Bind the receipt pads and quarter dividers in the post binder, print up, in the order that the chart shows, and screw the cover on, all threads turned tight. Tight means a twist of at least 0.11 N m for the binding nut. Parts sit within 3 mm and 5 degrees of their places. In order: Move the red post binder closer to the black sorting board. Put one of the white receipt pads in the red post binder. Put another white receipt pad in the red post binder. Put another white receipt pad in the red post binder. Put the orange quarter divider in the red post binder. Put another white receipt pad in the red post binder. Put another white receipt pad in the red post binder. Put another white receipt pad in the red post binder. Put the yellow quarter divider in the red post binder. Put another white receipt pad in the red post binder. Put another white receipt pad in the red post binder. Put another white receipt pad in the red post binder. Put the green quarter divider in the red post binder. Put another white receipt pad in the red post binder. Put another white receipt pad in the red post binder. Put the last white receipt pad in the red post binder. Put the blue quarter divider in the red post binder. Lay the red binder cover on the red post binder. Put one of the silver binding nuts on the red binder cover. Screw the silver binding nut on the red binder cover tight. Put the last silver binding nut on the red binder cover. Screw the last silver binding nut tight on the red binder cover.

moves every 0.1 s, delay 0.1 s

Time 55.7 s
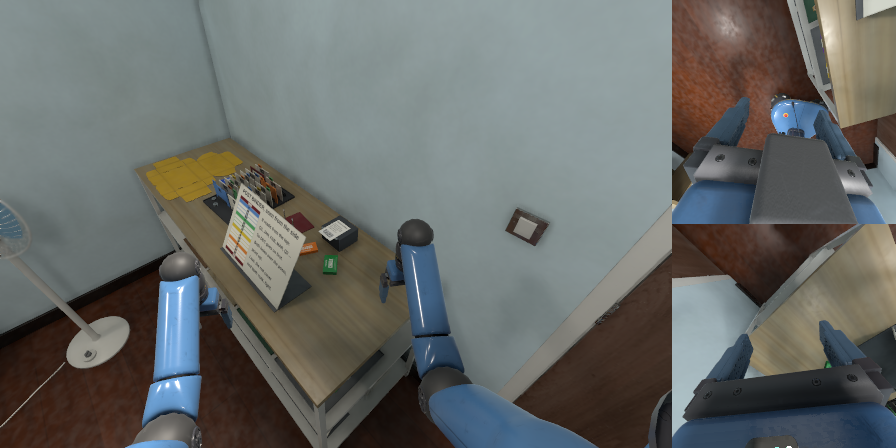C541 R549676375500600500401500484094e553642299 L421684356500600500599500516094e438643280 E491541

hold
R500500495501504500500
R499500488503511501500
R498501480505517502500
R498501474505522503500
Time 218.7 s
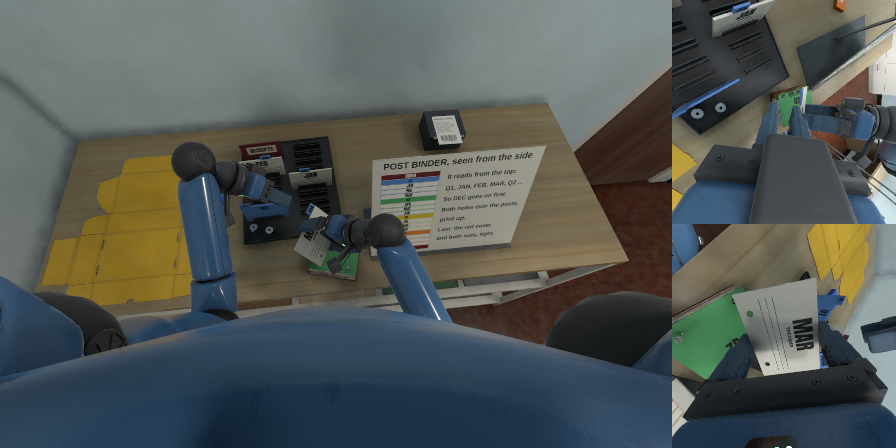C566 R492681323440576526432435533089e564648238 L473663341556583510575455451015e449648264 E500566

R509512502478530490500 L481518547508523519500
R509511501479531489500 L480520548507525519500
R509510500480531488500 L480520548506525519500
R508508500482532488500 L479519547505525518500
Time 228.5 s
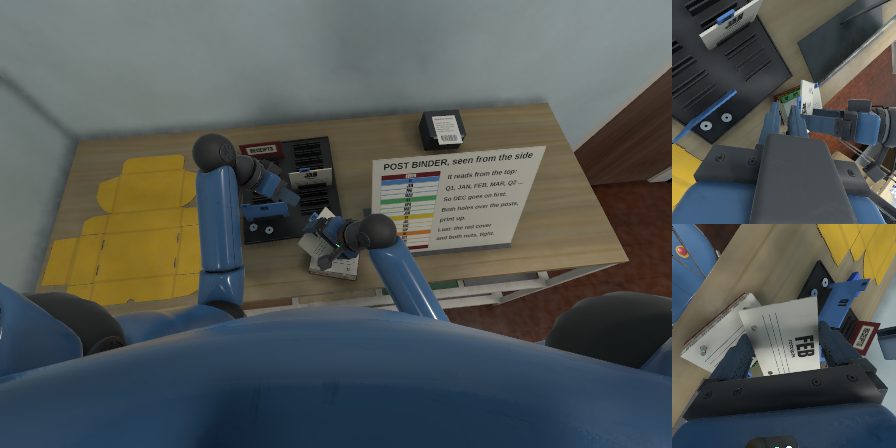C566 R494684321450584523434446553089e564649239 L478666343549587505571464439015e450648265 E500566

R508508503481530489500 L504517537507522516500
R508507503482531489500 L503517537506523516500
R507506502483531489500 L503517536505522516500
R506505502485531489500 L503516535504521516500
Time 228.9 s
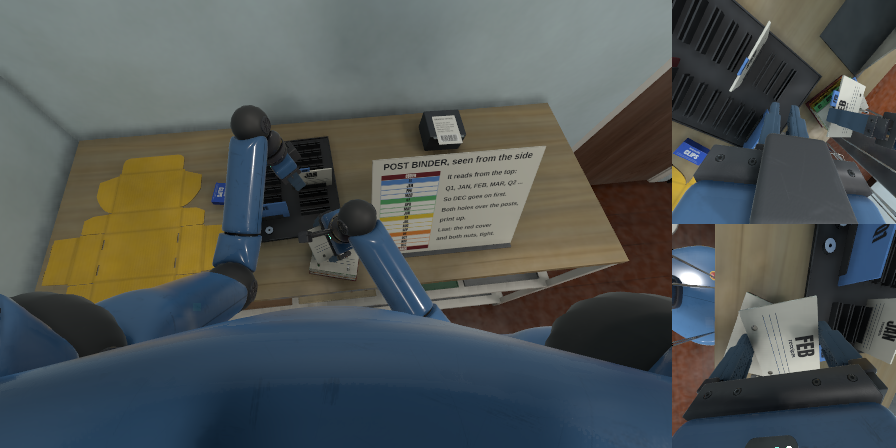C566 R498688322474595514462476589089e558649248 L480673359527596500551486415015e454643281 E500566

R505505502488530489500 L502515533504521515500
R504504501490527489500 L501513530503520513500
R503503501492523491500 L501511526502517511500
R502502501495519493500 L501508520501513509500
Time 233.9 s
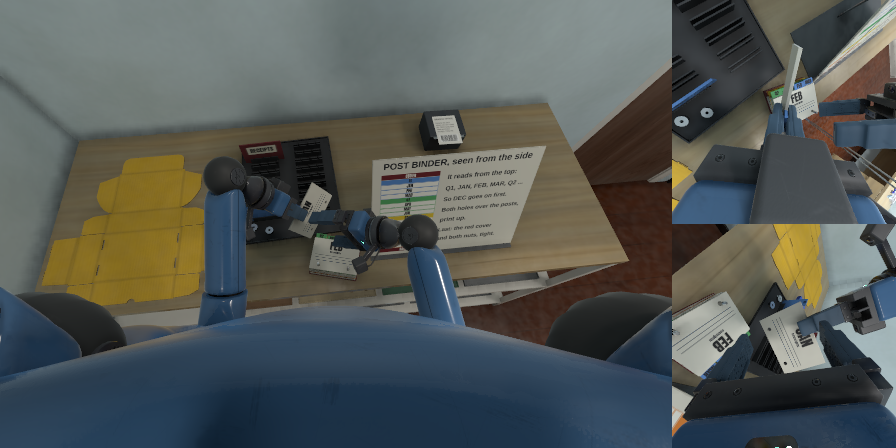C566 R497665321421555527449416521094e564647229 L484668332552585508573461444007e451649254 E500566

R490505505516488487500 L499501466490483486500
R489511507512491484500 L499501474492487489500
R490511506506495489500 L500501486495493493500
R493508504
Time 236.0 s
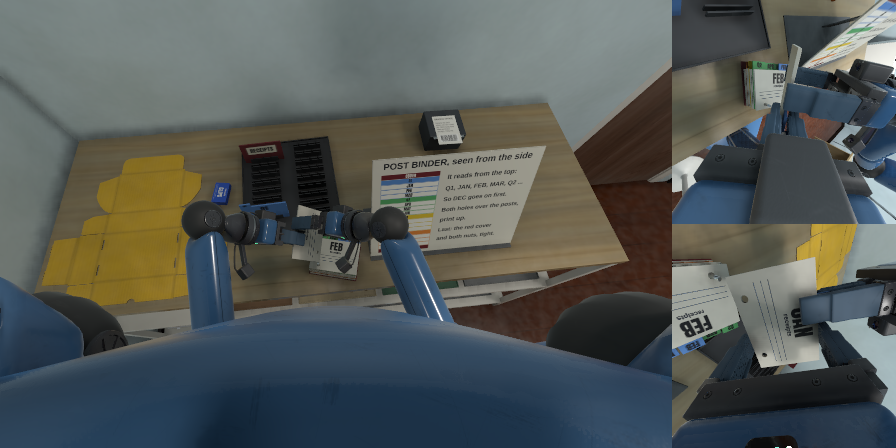C566 R487672326427564526432428488089e563649239 L483669316567573512573437474019e453648232 E500566

L499499499
R502501500 L496496499
R503502500 L493493498
R504504500 L489488498
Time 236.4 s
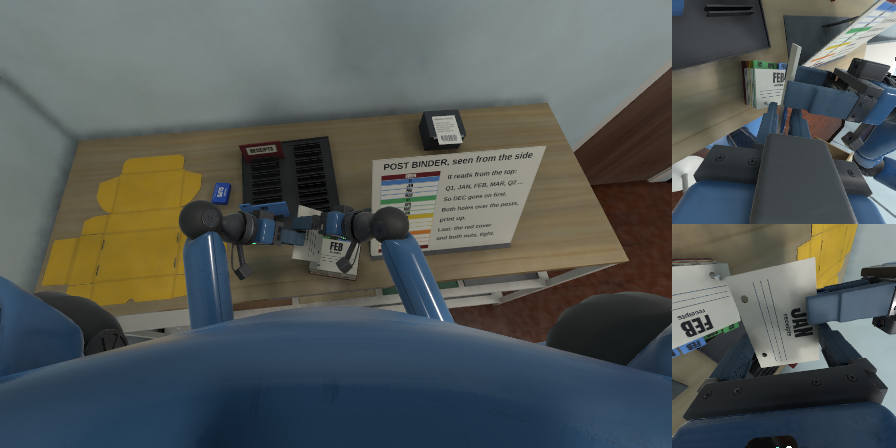C566 R488672326427564526432428488089e563649239 L482668316567573512573437474020e453648233 E500566

R506506501499502499500 L485485499501501501500
R507510502492509498500 L484487505504505503500
R508513502484516496500 L485492512508509505495
R509515501479522495500 L487498519511513508500
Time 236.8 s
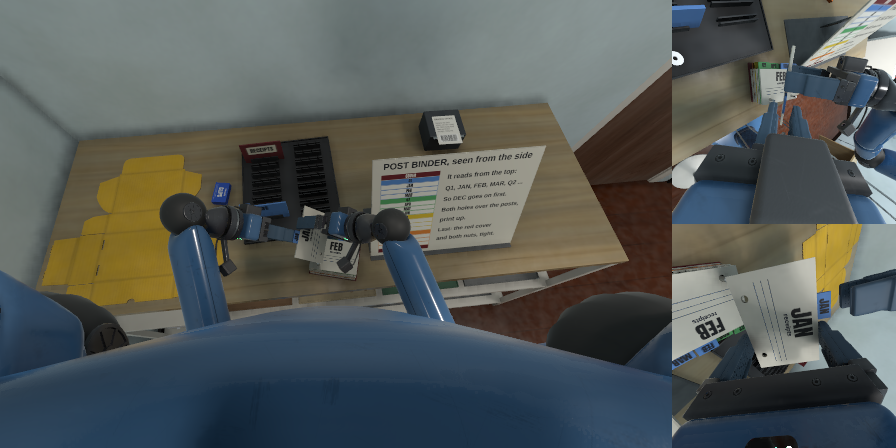C566 R491676326431567527430428500089e563648238 L476662317566574512573440467020e453648236 E500566

R510515501477527493500 L488504524513516512500
R509515500477530492500 L490510526514519515500
R509514499477530491500 L491515527513521518500
R509514498478531490500 L491518528511522520500
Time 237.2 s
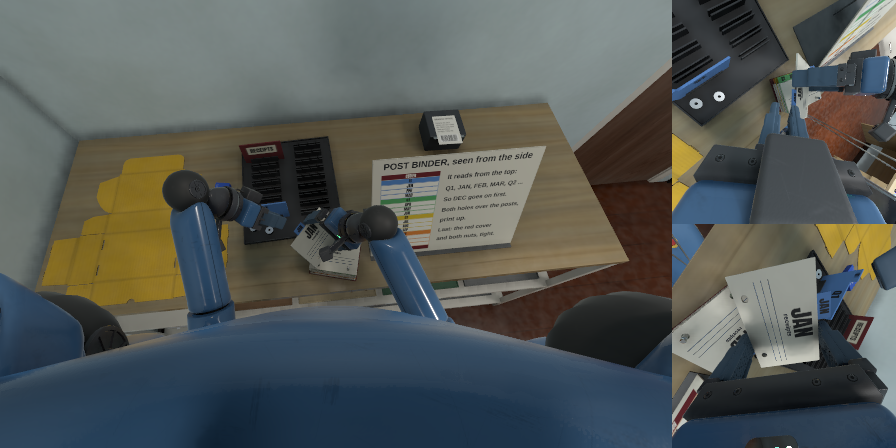C566 R495683326450583526434445552089e562649242 L471665327554583512570463439015e451649247 E500566

R508512498480532489500 L490519529509523521500
R508511497481532489500 L490520528507524522500
R507509497482532489500 L490520527505524522500
R506507496484533488500 L491518526503524520500
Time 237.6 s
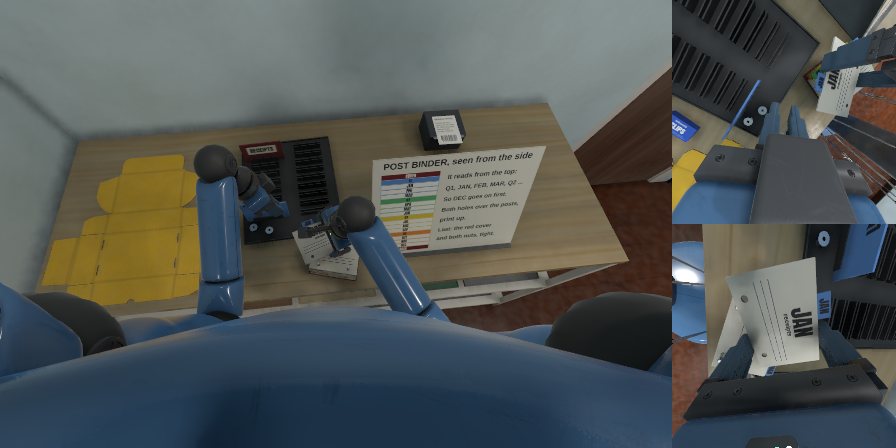C566 R499688325476596516463476590089e557649250 L467674340528596508550492413015e450648260 E500566

R505506495486533488500 L491516524501523519500
R503504495488530490500 L492513520500519517500
R502503496491525492500 L493510515500515513500
R501501497495515495500 L496505508500509507500
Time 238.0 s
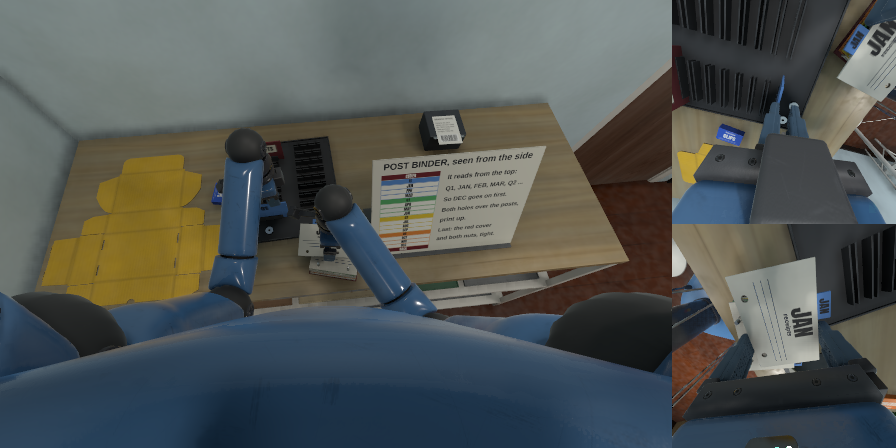C566 R500691323497600503507498600089e551648259 L463681350504600503520502402015e453646271 E500566

hold
hold
hold
hold
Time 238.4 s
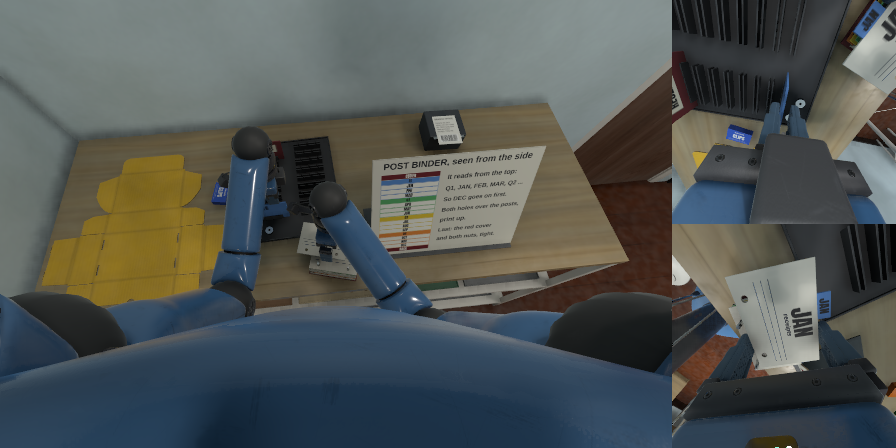C566 R500691323500600500516500599089e549648261 L462682351500600503515503401015e454646273 E500566

hold
R508500493 L500503500
R515500485499500499500 L500506500
R516500482 L501511499
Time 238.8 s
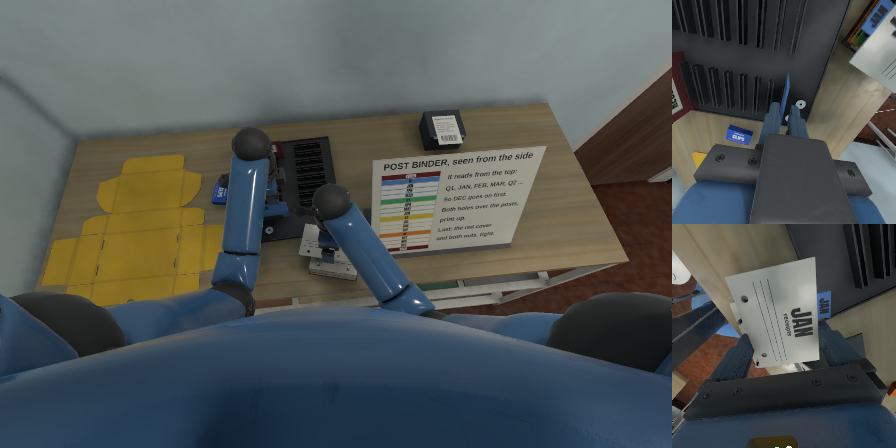C566 R502691322500600500515500599089e550648259 L462682351500600503515503401015e454646273 E500566

R514499485 L501517499
R510501490 L500520500
R505503494 L500519500
R502504498 L500514499
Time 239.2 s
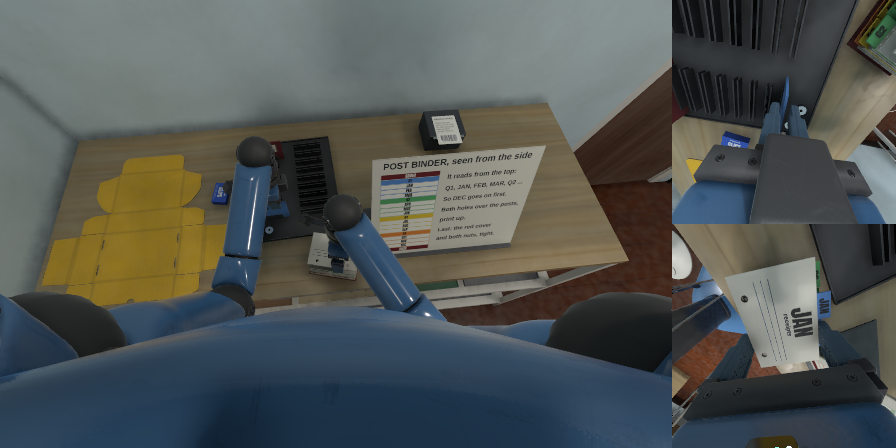C566 R508691315501600499515501599089e554649254 L462690351500600503515503401015e453646272 E500566

R501505500 L500508499499500500485
R500505500 L500503499
R500505500
hold
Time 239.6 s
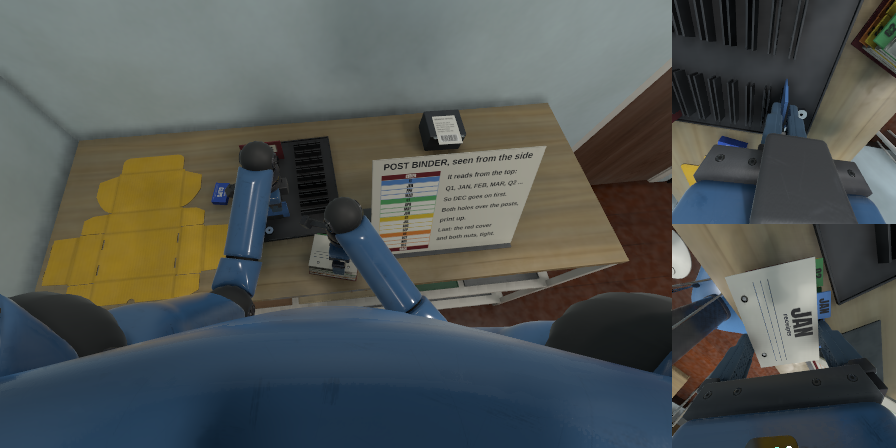C566 R508693315501600499516501599089e555649253 L462693351500600502515502401004e453646271 E500566

R500501499
hold
hold
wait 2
R500505500
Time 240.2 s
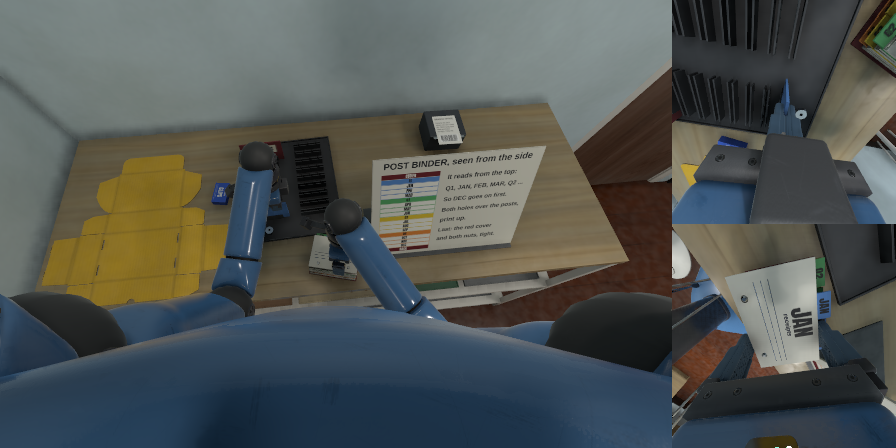C566 R508694315501600499516501599089e555649252 L462693351500600502515502401003e453646271 E500566

R500509500500500500510
R501506500
hold
R500500500
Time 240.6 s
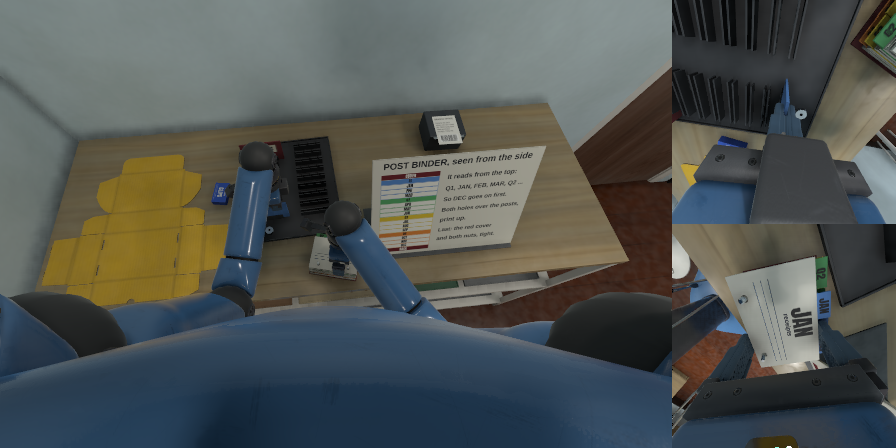C566 R508697315501600499515501599089e556649252 L462693351500600502515502401003e453646271 E500566

hold
R500495500 L500495500
R500490499500499500500 L500489500
R498487497499495502500 L500482500
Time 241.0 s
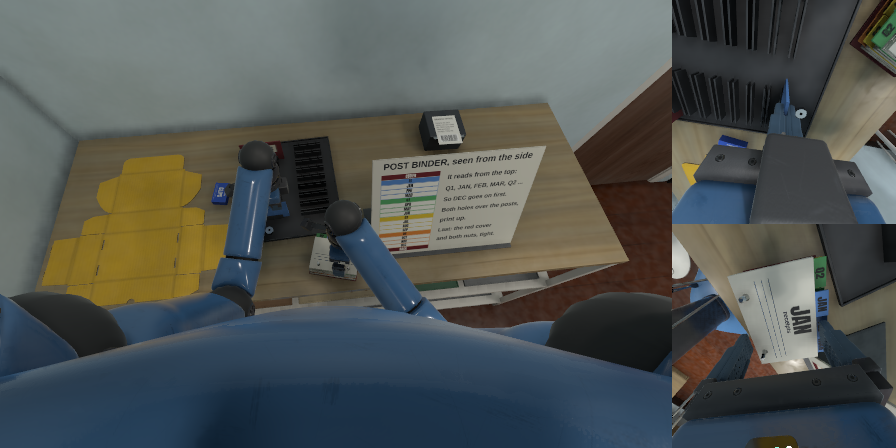C566 R508696315501600499515501599094e556649252 L462692351500600502515502401003e453646271 E500566

R497486495498490505500 L500476499
R497486495499483507500 L500475500
R496487495501477509500 L501477499500499500500
R495488497504472510500 L505480496501493496500
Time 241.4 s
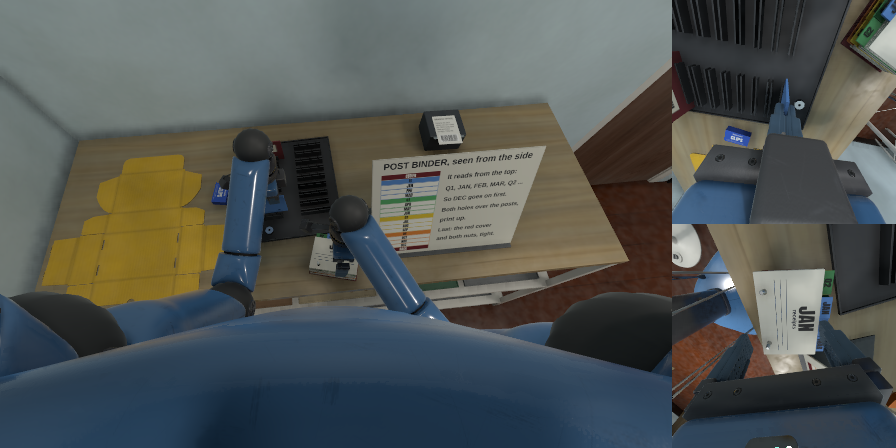C566 R507689313493600497495502600094e556649252 L462682351500600502515502401003e454646273 E500566

R495489499506468511500 L510484493502487491500
R494489500509466512500 L514488489501483488500
R493489501512466512500 L516489486500480485500
R492489502514466511500 L518490484498477483500
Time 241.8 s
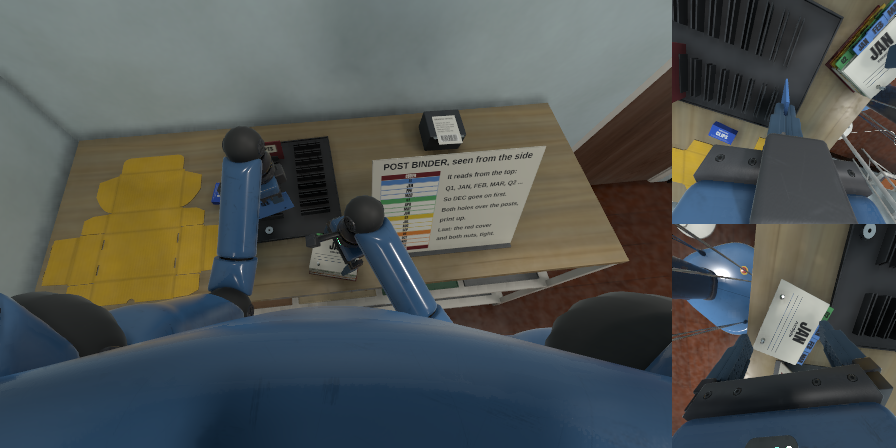C566 R505684313476597501449487585094e559649248 L467675347513599506536501407003e453646270 E500566

R491488502515466511500 L519490483495476482500
R490488503516467512500 L518490483493476482500
R490487503518468512500 L518491482491476481500
R489486504520471511500 L517491482490476481500
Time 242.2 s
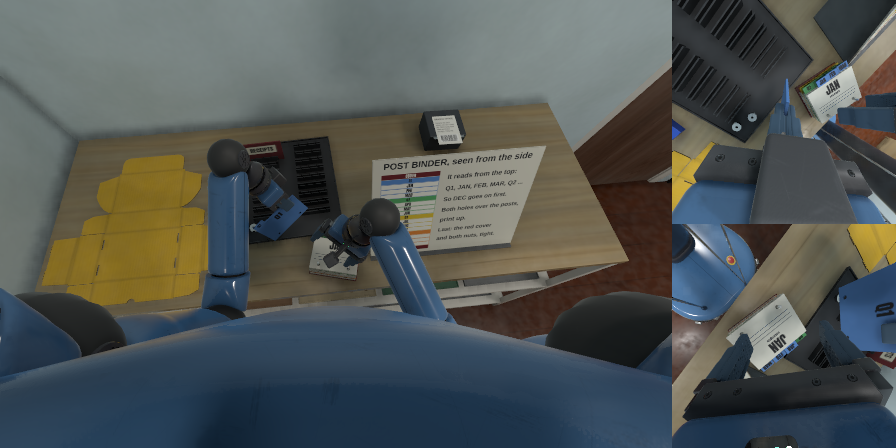C566 R500679314457590506420459544094e561649243 L475671339537593508565480426003e451648263 E500566

R488486505521475512500 L516491483490477481500
R488485506521481513500 L514491484489479482500
R489485508520488513500 L513492485489481484500
R489486509517496514500 L511493488490484486500
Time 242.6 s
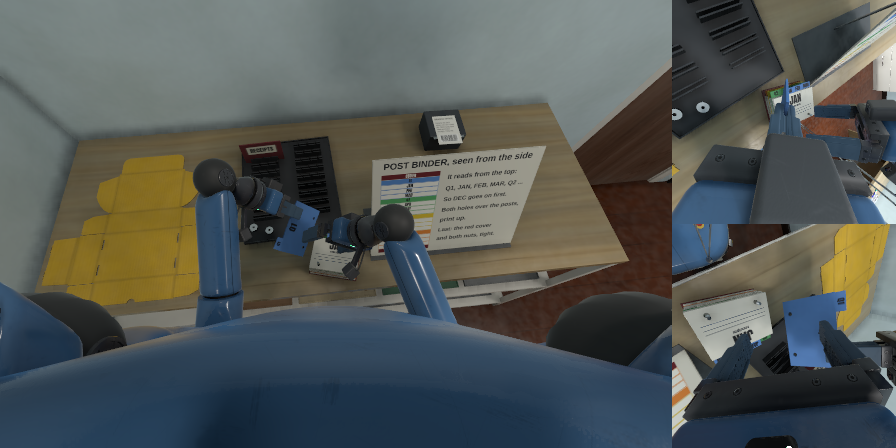C566 R495673317438577516422437499094e563648238 L482667332558581510575451457003e451649253 E500566

R489489510513501514500 L508495491491488488500
R491496507508502508500 L504497495495493493500
R493503504
R495503502500500501500
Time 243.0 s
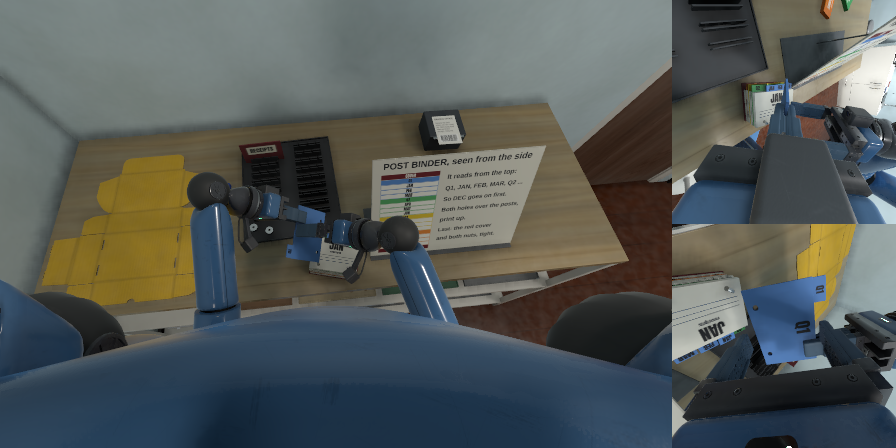C566 R491670320427563527432428488094e565648233 L485665329568573512573437474003e451649247 E500566

hold
hold
hold
hold
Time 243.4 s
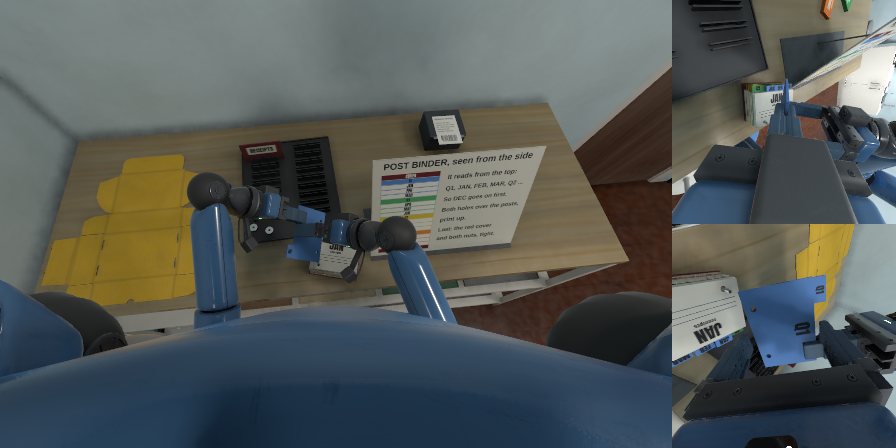C566 R490670320427563527433427488094e565648233 L485665329567573512573437474003e451649247 E500566

hold
R498502500
R495504501499500499500
R492506502
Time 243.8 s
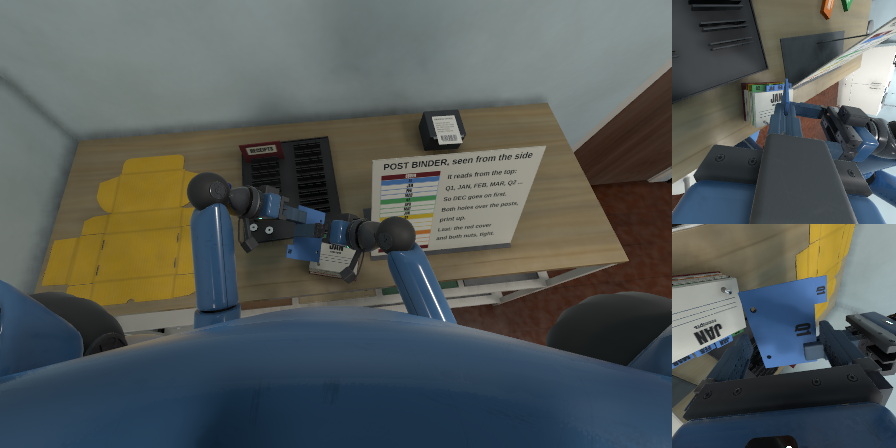C566 R490671320427563527433427488094e565648233 L485665329567573512573437474003e451649247 E500566

R492507503500499500460
R495505502500500500460
R498501500500500500460
hold
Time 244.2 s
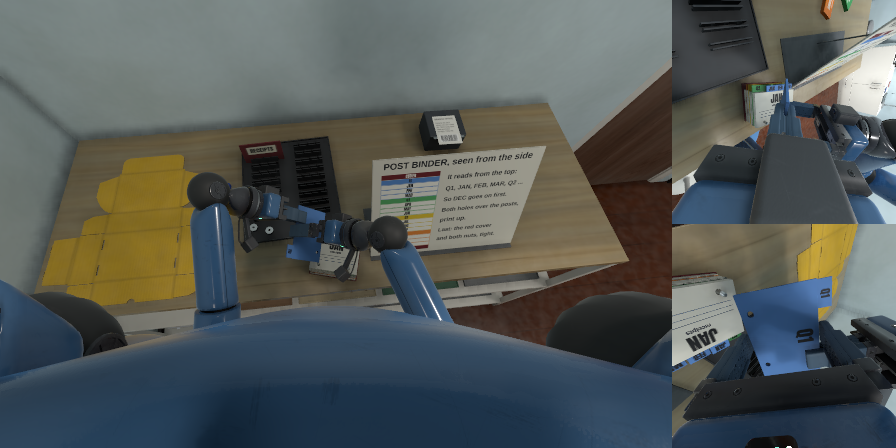C566 R487673321427564526432427488092e565648235 L485665329567573512573437474003e451649247 E500566

R501499500500500500490
R500499500500500500490
R500500500500500500490 L500500500500500500517
hold
hold
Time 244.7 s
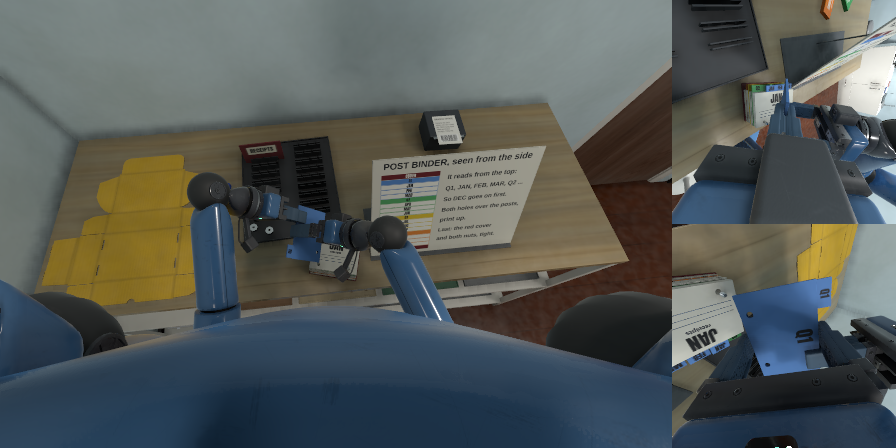C566 R487673321427564526432427488089e565648235 L485665329568573512573437474003e451649247 E500566

hold
L499499500
R502501500 L496496499
R503502501 L493492498
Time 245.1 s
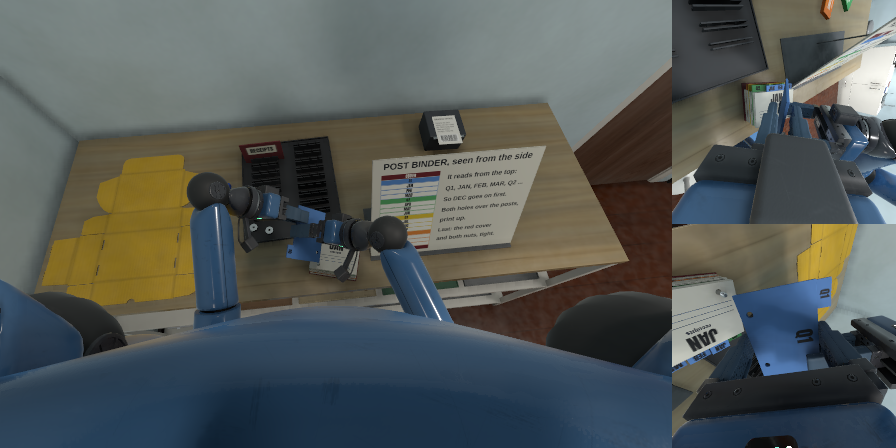C566 R487673321427564526432427488089e565648235 L485665329567573512573437474020e451649247 E500566

R504504501 L489487498
R506506501499501500500 L485485500500501501500
R507509502492508498500 L484490513504505505500
R508510503484517496500 L485498527507509509495
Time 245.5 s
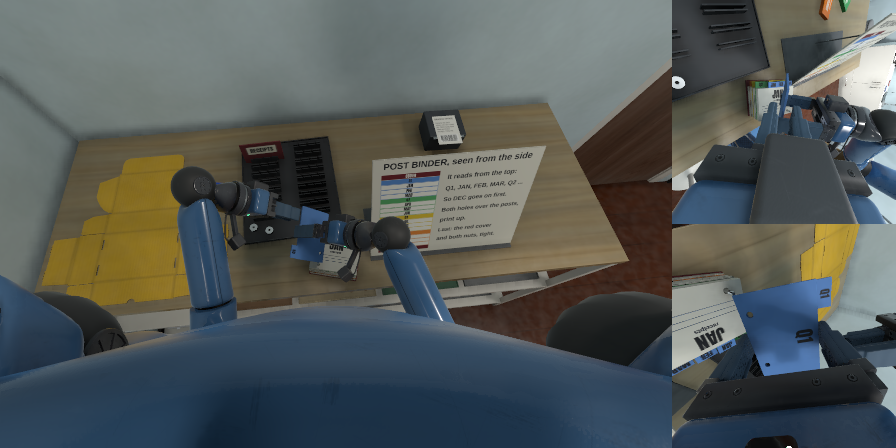C566 R489675322427564526432427489089e565648235 L480660328567573512573437473020e451649249 E500566

R509511504479523494500 L485505540509513512500
R510512504477526493500 L484510548510517515500
R510511504477529492500 L483512554510519517500
R510510503477530491500 L483514558510521519500
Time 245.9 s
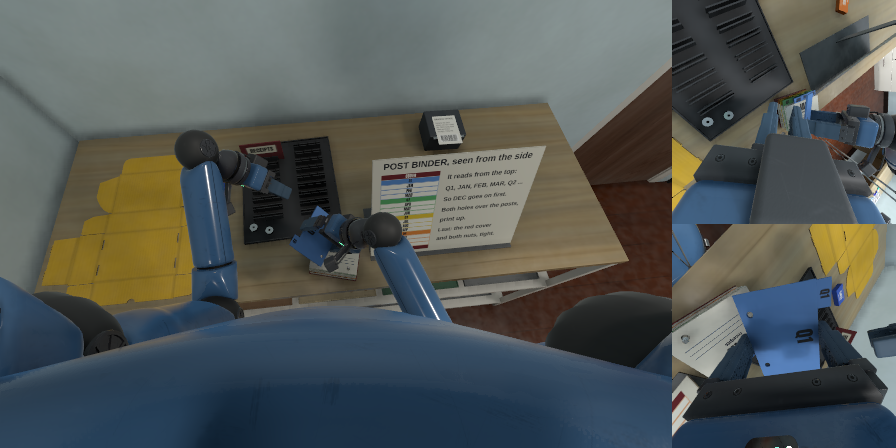C566 R493681323444579526431439539089e564648238 L472662347554584509574458448016e449647267 E500566

R509509501478531490500 L482515560509523520500
R509507501480532489500 L482515561508524520500
R509506500482532488500 L482515560507524519500
R507504499483532488500 L481514559506525519500
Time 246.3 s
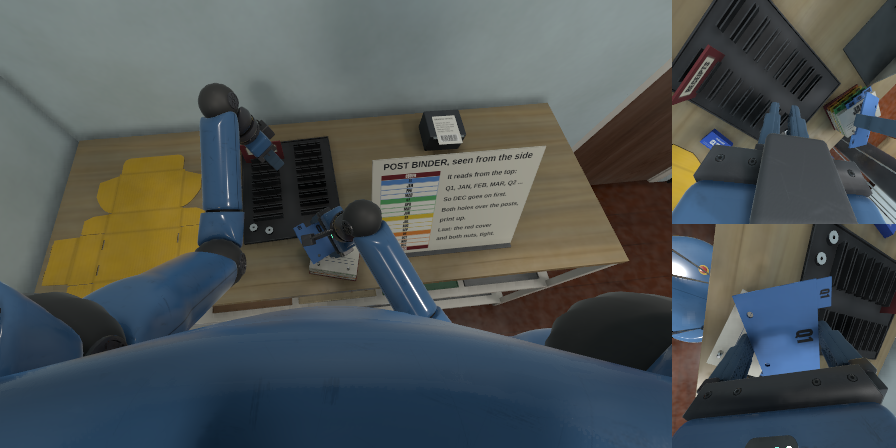C566 R497684324469593519454468583089e559649247 L464669374530595505558486420015e449638292 E500566

R506503499484533489500 L481513556505525518500
R505502498485533489500 L483512552505523516500
R504501497487530489500 L486510544504520514500
R503500498491525491500 L488507535503517512500
